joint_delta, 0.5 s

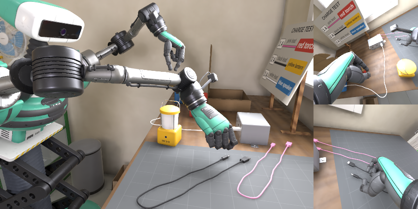R joints 125 13 -112 66 -107 72 -72, 738 -60 51, 16 20 -97, 71 -70 -3, 11, tips 17 28 107, 17 66 108, 6 43 75, -10 40 66, -21 39 60. L joints 145 51 -95 103 89 -89 65, 566 181 248, -5 -9 -100, -98 -21 6, 0, tips 15 -37 125, 16 -57 126, 6 -44 74, -10 -40 66, -21 -39 59. Torso joints 103. Base. Camera 670 -645 351, -19 94 -29, 98 20 -1

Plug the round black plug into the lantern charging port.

R490499496499490486507501t500500500i500500500m500500500r500500500l500500500 Lt500500500i500500500m500500500r500500500l500500500 B500500500
